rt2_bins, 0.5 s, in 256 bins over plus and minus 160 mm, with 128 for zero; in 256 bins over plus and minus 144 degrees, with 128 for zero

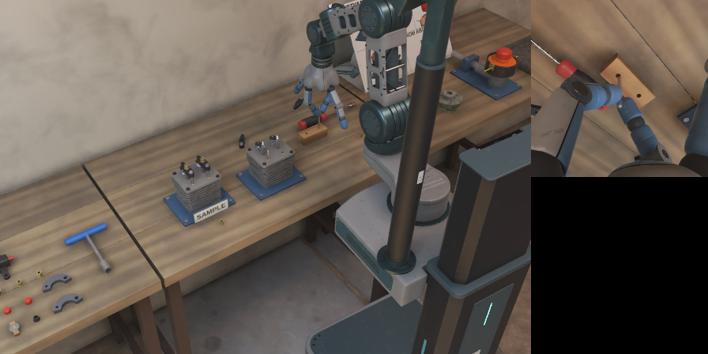R 527 -4 921, 0 0 -100, -11 99 0, 1, tips 0 -10 157, 113 0 146, 0 10 157, -113 0 146. Base. Camera -764 876 2018, 66 -35 -66, -49 -87 -2

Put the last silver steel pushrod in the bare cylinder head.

0 99 177 195 128 128 128 255 128 128 128 119 128 133 128 128 128 137 128 133 128 128 128
